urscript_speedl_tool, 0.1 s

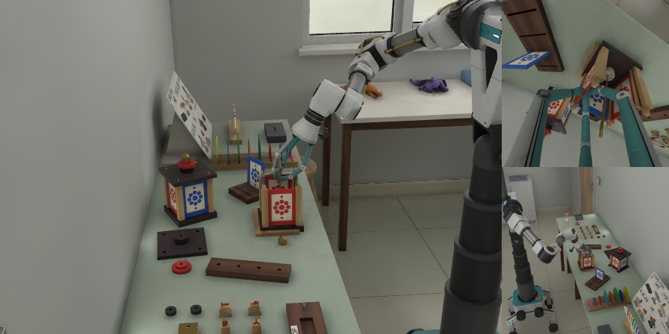R 65 737 1607, -49 87 -1, 4 1 -100, 0, tips 0 -8 199, 5 3 199, -4 4 199. Base. Camera 872, -1 40 92, 100 3 0

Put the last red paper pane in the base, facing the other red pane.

speedl(in_tool([0.000, 0.000, 0.000, 0.00, 0.00, 0.00]), a=5)
rq_move(249)
set_thumb([0.000, -0.098, 0.025])
set_index([0.111, 0.076, 0.041])
set_middle([-0.113, 0.077, 0.040])
set_base([0.000, 0.000, 0.00])
